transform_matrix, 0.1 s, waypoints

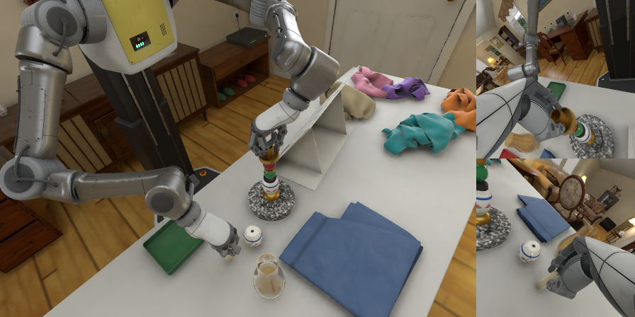R 595 -366 864, 0 0 -100, 99 10 0, 14, tips 16 33 134, 26 62 135, 6 64 135, -11 47 61. L 615 -127 1031, 0 -1 -100, 72 69 0, 25, tips 15 -30 134, 25 -71 135, 7 -71 135, -11 -44 62. Camera 848 -565 1492, -44 56 -70, 85 51 -12
right matrix: -0.102 0.995 0.000 0.595 0.995 0.102 -0.001 -0.366 -0.001 0.000 -1.000 0.864; gripper: 0.014; thumb: 0.016 0.033 0.134; index: 0.026 0.062 0.135; middle: 0.006 0.064 0.135; ring: -0.011 0.047 0.061
left matrix: -0.689 0.725 0.001 0.615 0.725 0.689 -0.007 -0.127 -0.006 -0.005 -1.000 1.031; gripper: 0.025; thumb: 0.015 -0.030 0.134; index: 0.025 -0.071 0.135; middle: 0.007 -0.071 0.135; ring: -0.011 -0.044 0.062

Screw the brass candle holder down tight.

right matrix: -0.100 0.995 0.001 0.595 0.995 0.100 0.002 -0.366 0.002 0.001 -1.000 0.864; gripper: 0.001; thumb: 0.013 0.041 0.132; index: 0.025 0.059 0.135; middle: 0.006 0.061 0.134
left matrix: -0.688 0.726 0.000 0.615 0.726 0.688 -0.004 -0.127 -0.003 -0.003 -1.000 1.030; gripper: 0.027; thumb: 0.015 -0.029 0.134; index: 0.025 -0.073 0.135; middle: 0.007 -0.073 0.135
